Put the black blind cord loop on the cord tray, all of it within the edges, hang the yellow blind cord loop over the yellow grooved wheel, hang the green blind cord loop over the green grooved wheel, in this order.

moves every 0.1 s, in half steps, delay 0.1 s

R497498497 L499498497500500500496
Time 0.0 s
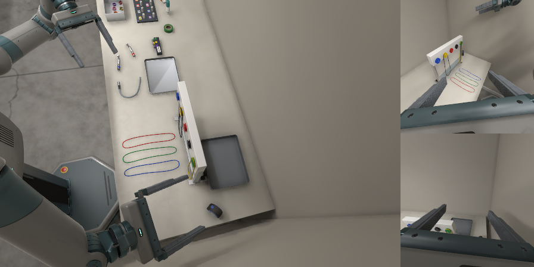C567 R511653266582539542535525410128e409568278 L424674394550557435433478429128e345704459

L506504494500498500500
L517514489503494499487
L538530482503490497500
L561548473506484496488
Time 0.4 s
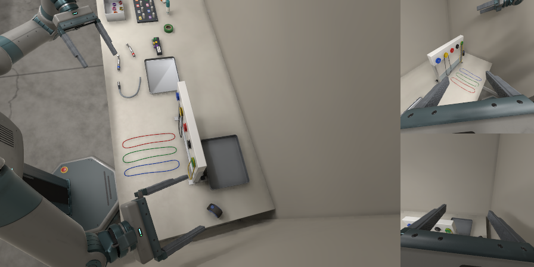C567 R511653267582539542535525410128e409568278 L425675393552557436434479428113e346705459

L582564466506478494500
L597576461508472495488
L604580459509470493500
L607582458509468493488e562566446
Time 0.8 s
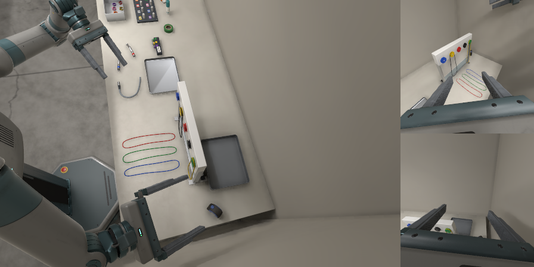C567 R511653266582539542535525410128e409568278 L438686389560558445442483420089e350710455

L607582458510468491500
L607584458510468491487
L607584458510468491500
L609584459509468493488
